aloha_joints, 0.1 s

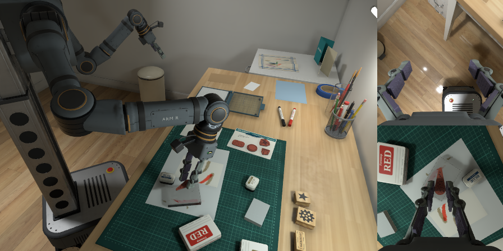R joints 0 70 80 63 -105 159, 337 -590 79, -34 -7 -94, -19 98 0, 23. L joints 13 1 117 1 -99 0, 548 217 130, 50 0 -87, 0 -100 0, 106. Torso joints 657. Camera 131 -1028 646, 34 72 -61, 91 -42 1
[0.222, 0.011, 2.040, 0.013, -1.734, 0.007, 1.00, -0.004, 1.213, 1.403, 1.094, -1.838, 2.775, 0.21, 0.657]

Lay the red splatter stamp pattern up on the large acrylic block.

[0.222, 0.011, 2.040, 0.012, -1.734, 0.007, 1.00, 0.014, 1.147, 1.369, 1.020, -1.828, 2.749, 0.19, 0.657]
